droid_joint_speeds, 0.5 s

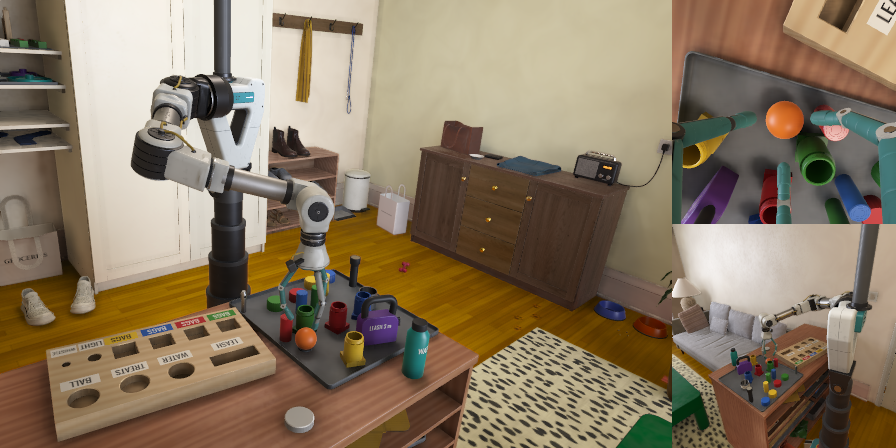R joints 76 46 -95 96 78 -76 -104, 594 -250 96, -1 0 -100, -91 41 1, 67, tips 0 -40 200, 35 20 200, -35 20 200. Torso joints 445. Base. Camera 1262 -1061 738, -56 75 -35, 78 62 8

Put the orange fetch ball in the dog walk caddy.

[0.00, -0.01, -0.02, -0.01, 0.00, 0.02, 0.00, 0.61, 0.000, 0.000, 0.000, 0.000, 0.000, 0.000, 0.000, 0.000, 0.000, 0.000, 0.000, 0.000, 0.000]
